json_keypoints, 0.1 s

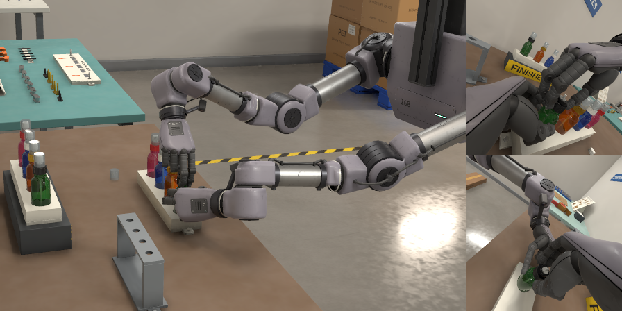R 676 -169 122, 0 0 -100, 27 96 0, 36, tips 15 21 124, 23 72 125, 5 72 125, -11 40 66, -27 37 59. L 678 -165 79, -26 -90 -34, -96 28 0, 31, tips 15 -23 124, 22 -69 125, 5 -70 125, -12 -43 56, -28 -40 51. Base. Camera 1465 1259 787, -51 -79 -35, -85 53 5
{"right": {"points": [676.9, -169.7, 241.6, 669.0, -196.3, 121.5, 684.0, -142.3, 121.7], "thumb": [14.9, 21.3, 124.5], "index": [22.8, 72.4, 125.1], "middle": [5.0, 72.3, 125.4], "ring": [-11.3, 40.0, 65.6], "little": [-27.0, 37.5, 59.3]}, "left": {"points": [709.5, -56.2, 120.4, 653.6, -157.4, 79.4, 703.0, -171.7, 79.4], "thumb": [15.1, -23.0, 123.8], "index": [22.5, -69.4, 125.2], "middle": [5.0, -69.5, 125.5], "ring": [-11.8, -43.0, 55.9], "little": [-27.8, -40.3, 51.0]}, "base": [0.0, 0.0, 0.000]}

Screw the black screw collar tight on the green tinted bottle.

{"right": {"points": [676.7, -169.8, 241.3, 669.2, -195.9, 121.2, 683.8, -143.1, 121.4], "thumb": [14.9, 22.8, 124.5], "index": [22.9, 71.3, 125.2], "middle": [5.0, 70.7, 125.4], "ring": [-11.4, 39.9, 65.3], "little": [-27.1, 37.5, 59.2]}, "left": {"points": [709.6, -56.2, 120.3, 660.6, -159.4, 79.3, 696.1, -169.6, 79.3], "thumb": [22.4, -73.1, 96.9], "index": [20.5, -40.8, 114.0], "middle": [5.0, -42.4, 113.0], "ring": [-11.7, -43.1, 56.0], "little": [-27.6, -40.4, 51.0]}, "base": [0.1, 0.0, 0.000]}
